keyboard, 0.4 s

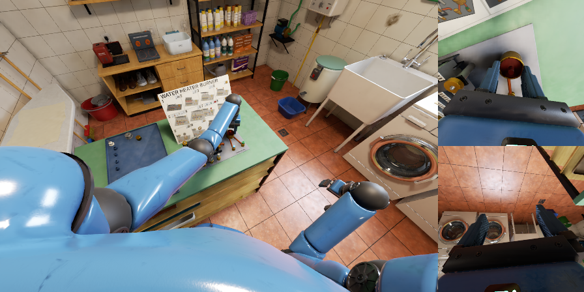R 480 611 185, 30 90 31, -70 -1 71, 94. L 70 685 581, 0 100 0, 100 0 -4, 43. Base. Camera 1607, 0 82 57, 100 0 0

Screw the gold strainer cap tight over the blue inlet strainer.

L> a12 r26 s3 i2 q3 l1
